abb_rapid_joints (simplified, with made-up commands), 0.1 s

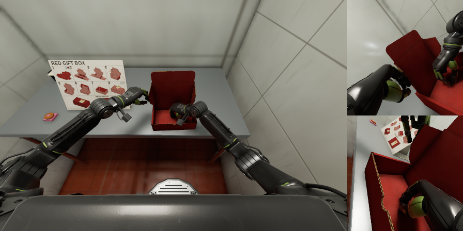R joints 30 16 -41 90 37 -56 -7, 515 -5 818, 11 13 -99, 69 71 17, 0, tips 18 40 123, 24 56 126, 6 55 126, -10 40 66, -21 39 59. L joints 28 50 -39 112 48 -30 9, 527 149 954, 44 -33 -84, -67 50 -55, 2, tips 15 -38 124, 23 -54 125, 6 -56 125, -10 -40 66, -22 -39 59. Torso joints 446. Base. Head 0 54. Camera 91 2 1406, 60 0 -80, 0 -100 0
T_ROB_R: MoveAbsJ [29.6,15.9,-40.7,90.2,36.6,-56.4,-6.6], v10, fine, tool0;
T_ROB_R: g_MoveTo 0.3;
T_ROB_R: Set_thumb [17.7,40.3,123.2];
T_ROB_R: Set_index [24.0,55.9,125.9];
T_ROB_R: Set_middle [6.5,55.3,125.7];
T_ROB_R: Set_ring [-9.6,39.8,66.2];
T_ROB_R: Set_little [-21.4,39.3,59.5];
T_ROB_L: MoveAbsJ [28.2,50.5,-38.6,111.8,47.9,-29.5,9.5], v10, fine, tool0;
T_ROB_L: g_MoveTo 1.6;
T_ROB_L: Set_thumb [15.1,-38.4,124.5];
T_ROB_L: Set_index [23.3,-54.2,125.4];
T_ROB_L: Set_middle [6.2,-55.8,125.3];
T_ROB_L: Set_ring [-9.9,-40.4,66.0];
T_ROB_L: Set_little [-21.5,-39.2,59.5];
Set_torso [445.6];
Set_base [0.0,0.0,0.0];
Set_head [0.0,53.6];

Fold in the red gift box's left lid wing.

T_ROB_R: MoveAbsJ [28.9,16.0,-41.1,88.5,36.3,-55.1,-7.6], v150, fine, tool0;
T_ROB_R: g_MoveTo 15.8;
T_ROB_R: Set_thumb [9.1,24.2,127.2];
T_ROB_R: Set_index [24.1,55.3,125.0];
T_ROB_R: Set_middle [6.5,55.4,125.8];
T_ROB_R: Set_ring [-9.6,39.8,66.3];
T_ROB_R: Set_little [-21.2,39.3,58.8];
T_ROB_L: MoveAbsJ [28.2,44.1,-36.9,113.3,39.4,-36.1,14.5], v300, fine, tool0;
T_ROB_L: g_MoveTo 2.2;
T_ROB_L: Set_thumb [15.0,-38.5,124.5];
T_ROB_L: Set_index [23.6,-55.6,125.8];
T_ROB_L: Set_middle [6.2,-55.6,125.2];
T_ROB_L: Set_ring [-9.9,-40.4,65.5];
T_ROB_L: Set_little [-21.5,-38.8,59.1];
